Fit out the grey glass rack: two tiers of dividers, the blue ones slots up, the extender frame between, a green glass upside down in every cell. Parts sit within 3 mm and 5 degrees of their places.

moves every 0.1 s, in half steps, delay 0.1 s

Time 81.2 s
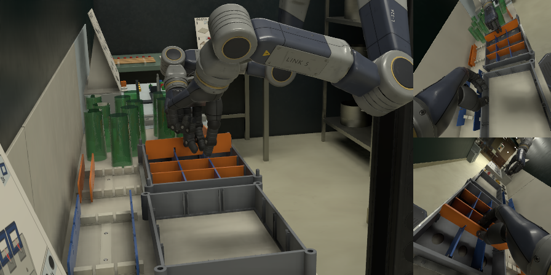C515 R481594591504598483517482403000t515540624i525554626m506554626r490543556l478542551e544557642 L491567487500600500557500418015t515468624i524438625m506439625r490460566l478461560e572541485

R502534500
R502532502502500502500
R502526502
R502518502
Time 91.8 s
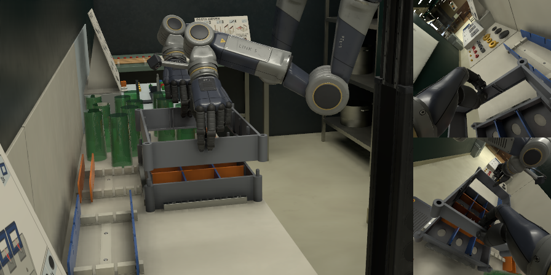C515 R479577601501600491518491402000t515538624i524553625m506554625r490542556l478542551e540555644 L492577526502600491482509598001t516459623i524444625m507443624r489458556l478458551e560555548

R495524545 L495524545e497494521
R499530518 L499530520
R501522504 L501522504
R502508500 L504508499
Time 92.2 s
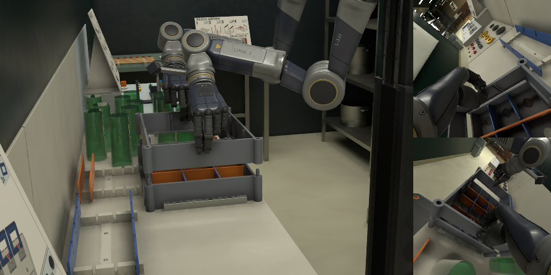C515 R478583610501600491518491402000t515538624i524553625m506553625r490542556l478542551e541555646 L490583535502600491482509598001t516459623i524444625m507443624r489458556l478458551e560554553

L504500499
R504498499500502500500
Rt501521491i498490496r500501500
hold
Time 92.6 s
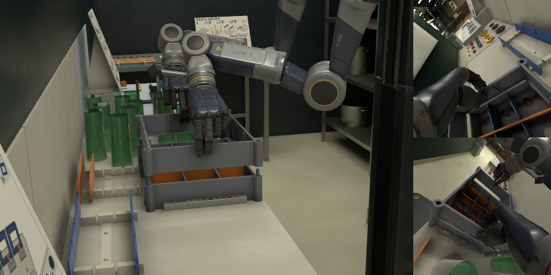C515 R478584610501600491517491402000t515538624i524553625m506554625r490542556l478542551e541556646 L491583535502600491482509598001t516459623i524444625m507443624r489458556l478458551e560554553

hold
R502496498 L502498498
R503496495 L501498496
hold
Lt502484493i497511496m499509495r500499500
hold
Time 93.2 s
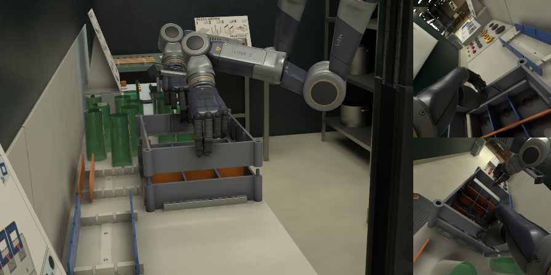C515 R478583609501600491517491402000t515538624i524553625m506554625r490543556l478542551e541556646 L490583535502600491482509598001t516459623i524444625m507443624r489458556l478458551e560554553

hold
R502500500
R502502500 L502502500500502500500
R504506499 L502506500
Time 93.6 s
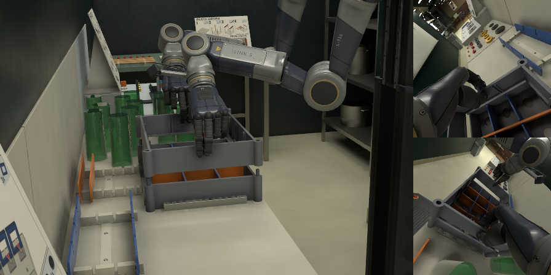C515 R478584609501600491517491402000t515538624i524553625m506554625r490543556l478542551e541556646 L490583535502600491482509598001t516460623i523444625m506444624r490457556l478458551e560554553

R504508499 L502508500
R502508500 L502508500
R502506500 L502508500
R502508500 L502508500
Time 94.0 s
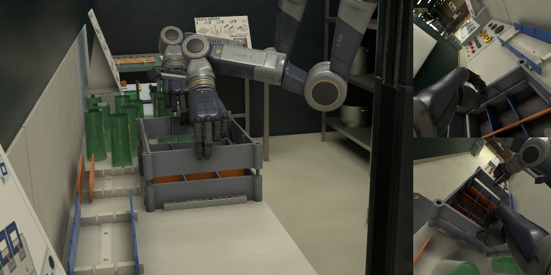C515 R478586610501600491517491402000t515538624i524553625m506554625r490543556l478542551e542556646 L490585535502600491483509598001t516460623i523444625m506444624r490457556l478458551e560554553

R502508500 L504508499
R504508499 L504508499
R504506499 L504508499
R502506500 L502508500
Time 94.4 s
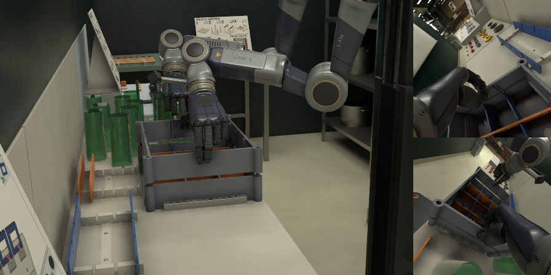C515 R478588610501600491517491402000t515538624i524553625m506554625r490543556l478542551e542556646 L490588535502600491483509598001t516460623i523444625m506444624r490457556l478458551e561554552

R502508500 L502508500
R502506500 L502506500
hold
R502500500 L502500500
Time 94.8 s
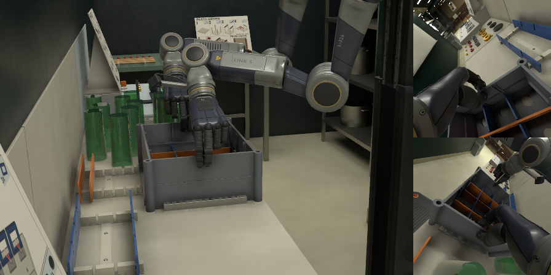C515 R478590610501600491517491402000t515538624i524553625m506554625r490543556l478542551e543556646 L490589535502600491483509598001t516460623i523444625m506444624r490457556l478458551e561554552

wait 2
Rt501514495i498494498m499494497 L502502500t501489496i499507497m500505497
Rt500503499i500498499m500498499 Lt500497499i500502499m500501499
Rt500499500i500501500m500501500 Lt500501500i500499500m500499500
R502502498t500498500i500502500m500502500 Lt500503500i500498500m500498500
Rt500497500i500503500m500503500 Lt500504500i500497500m500497500
Rt500495500i500507500m500507500r500500501l500500501 Li500497500m500497500
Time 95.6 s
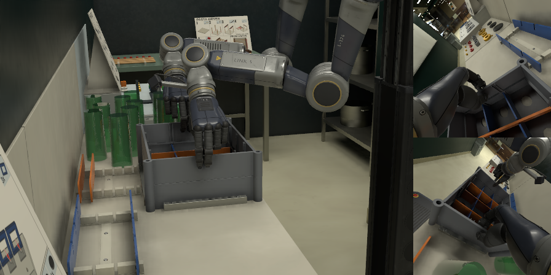C515 R478590610501600491517491402004t515536624i524555626m506555625r490543556l478542551e543556646 L490590535502600491483509598005t515462623i524442625m507442624r490457556l478458551e561554552

Rt500493500i500507500m500507500r500498504l500498503 Lt500503500i500497500r500500501l500500501
Rt500497500r500499503l501498505 Lt500504501i500497500m500498501r500502503l501502503
Ri499502500r500498506l501499503 Lt500504501m500498501r500501503l501503504
Rr500500504l501498503 Lr500502507l500501504
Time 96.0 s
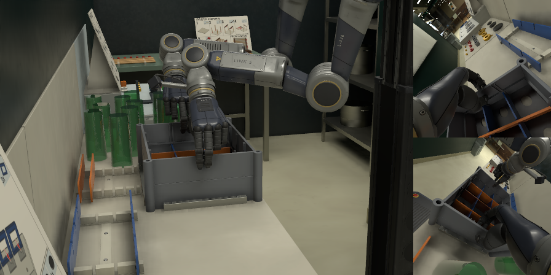C515 R478590609501600491517491402018t514530624i524562626m506563625r490542559l478540554e543556646 L490590535502600491483509598012t515466623i524438625m507439624r490458558l478459553e561554552

R502498500r500500504l501498503 Lt500502501l500500503
Rr500500502l500499504 Lr500501505l500500503
Rr500500502l500500502 Lt500501500
hold
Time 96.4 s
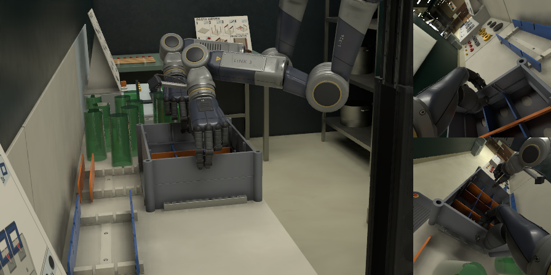C515 R478590610501600491517491402017t515531624i523563626m506563625r490541564l478539559e543556646 L490590535502600491483509598017t515469625i524437625m507437625r490460565l478460558e561554552

R502492500r500499501l501500501 L502492500l501500501
R502474500r500499501 L502474500
R502454500 L502456498500502500500
R501436504500502500500 L499450492500506500500
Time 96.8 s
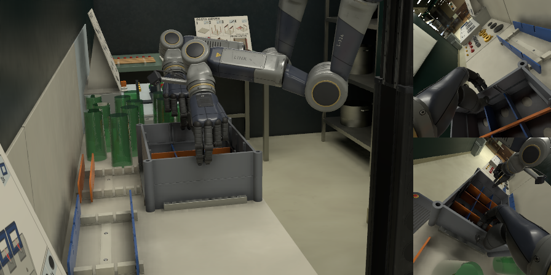C515 R478586610501600491517491402017t515531624i523563626m506563625r490540566l479539560e542556646 L490586535502600491483509598017t515469624i524437625m507437625r490460566l479460559e561554553

R498424512500504500500 L495452485500512500500i500499500
R491420530502508500500 L488464476500520500500t500494499i500502500m499502500r500500499
R485426547504514499500i500499500m500499500 L482480466500528500500t500499500i500499500m499500500r500500501
R479444566504520499500t501505499i500496499m500497499r500500499l500501499 L481492461498534500500t501493498i499503499m500503499r500500499
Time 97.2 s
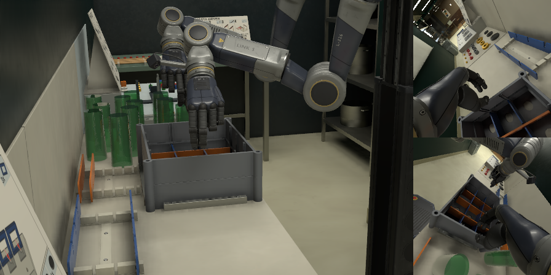C515 R476570614501600492513492401017t515531624i523563626m506563625r490540566l479539560e538554647 L488577531501600491495509599014t515467624i524438625m506438625r490460566l479460559e560554552

R473464583504524499500t501500501i500499500m500499500r500500501l500501500e480484540 L479496461498536500500t500501500i500499500m501500500r500500501
R471482592506526499500t501505499i500497499m500497499r500500499l500500499e486484549 L479498459500536502500t500495499i500503500m500503499r500500499l500500499
R469494594506526499500t500499500i500501500m500501500r500500501l500500501 L479498459500534502500t501491497i500505499m500504498r500500497l500500497
R469500592506526499500t500499500 L479500459500534500500t500504502i500500501m500499501r500500499l500501500
